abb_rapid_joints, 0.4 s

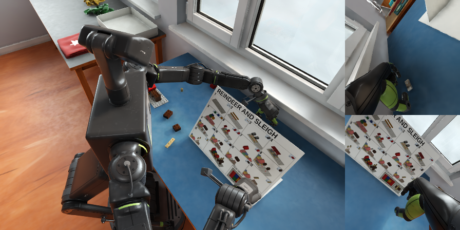R joints 82 82 -82 134 76 -55 21, 381 -243 145, 1 -1 -100, 82 57 0, 22, tips 15 21 124, 15 72 125, 6 43 74, -10 40 66, -21 39 60. L joints 67 23 -64 49 78 -51 -43, 679 161 23, 17 11 -98, -57 82 -1, 28, tips 16 -17 107, 16 -76 107, 7 -44 74, -10 -40 66, -21 -39 60. Torso joints 328. Base. Camera 152 -481 875, 4 66 -75, 100 -9 -2
T_ROB_R: MoveAbsJ [81.8,81.9,-82.4,133.8,75.7,-55.5,21.1], vmax, fine, tool0;
T_ROB_R: g_MoveTo 21.9;
T_ROB_R: Set_thumb [15.2,20.9,124.4];
T_ROB_R: Set_index [15.0,72.5,125.3];
T_ROB_R: Set_middle [6.5,43.1,74.2];
T_ROB_R: Set_ring [-9.8,40.2,65.9];
T_ROB_R: Set_little [-21.5,39.3,59.7];
T_ROB_L: MoveAbsJ [66.9,23.1,-64.0,49.4,78.1,-51.4,-42.8], vmax, fine, tool0;
T_ROB_L: g_MoveTo 27.6;
T_ROB_L: Set_thumb [16.1,-17.5,106.6];
T_ROB_L: Set_index [16.1,-76.3,107.5];
T_ROB_L: Set_middle [6.5,-43.8,73.9];
T_ROB_L: Set_ring [-9.8,-40.1,66.2];
T_ROB_L: Set_little [-20.9,-39.2,59.9];
Set_torso [328.0];
Set_base [0.0,0.0,0.0];

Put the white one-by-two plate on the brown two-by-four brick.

T_ROB_R: g_MoveTo 22.0;
T_ROB_R: Set_thumb [15.3,21.6,124.4];
T_ROB_R: Set_index [14.9,71.8,125.3];
T_ROB_R: Set_middle [5.7,43.3,74.1];
T_ROB_R: Set_ring [-9.9,40.2,65.7];
T_ROB_R: Set_little [-20.9,39.5,59.0];
T_ROB_L: MoveAbsJ [66.3,21.0,-65.9,44.2,81.3,-48.4,-47.2], vmax, fine, tool0;
T_ROB_L: g_MoveTo 27.8;
T_ROB_L: Set_thumb [16.4,-17.1,106.5];
T_ROB_L: Set_index [16.2,-75.7,107.8];
T_ROB_L: Set_middle [6.5,-43.8,73.8];
T_ROB_L: Set_ring [-9.9,-40.1,65.7];
T_ROB_L: Set_little [-21.5,-39.2,60.0];
Set_base [-0.1,0.1,0.0];
